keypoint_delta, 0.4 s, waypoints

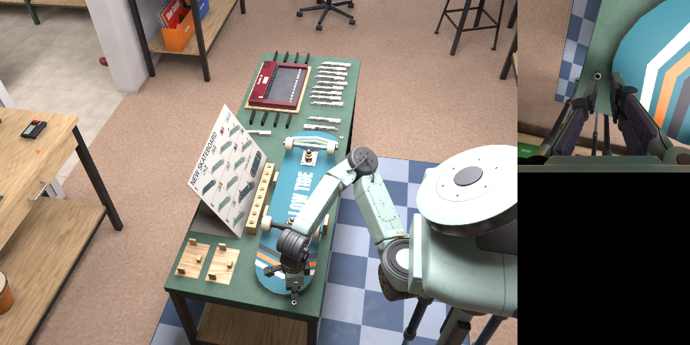R 21 1280 714, 0 100 1, -10 -1 99, 18. Base. Camera 1346, -5 72 69, 100 7 0

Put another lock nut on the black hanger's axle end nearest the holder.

R505506489501499498499500497 B500500500
